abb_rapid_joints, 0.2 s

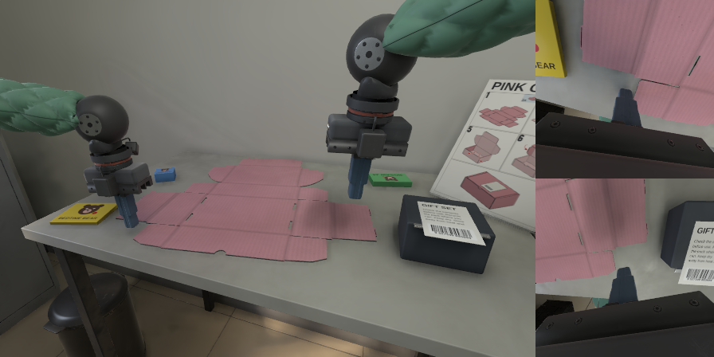R joints 111 52 -125 121 89 -62 57, 665 -231 120, 8 7 -99, 17 -98 -5, 0. L joints 82 54 -102 122 77 -75 75, 623 207 24, 0 -4 -100, 8 -100 4, 0. Torso joints 659. Base. Camera 225 -213 321, 88 27 -39, 28 -96 -3
T_ROB_R: MoveAbsJ [111.4,51.9,-125.2,121.5,89.0,-62.4,56.7], vmax, fine, tool0;
T_ROB_R: g_MoveTo 0.0;
T_ROB_L: MoveAbsJ [82.3,54.0,-101.5,122.0,76.6,-75.2,74.8], vmax, fine, tool0;
T_ROB_L: g_MoveTo 0.0;
Set_torso [658.8];
Set_base [0.0,0.0,0.0];

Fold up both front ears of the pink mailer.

T_ROB_R: MoveAbsJ [108.4,48.6,-126.8,118.9,90.5,-62.4,61.2], vmax, fine, tool0;
T_ROB_R: g_MoveTo 0.5;
Set_base [0.1,-0.1,0.0];
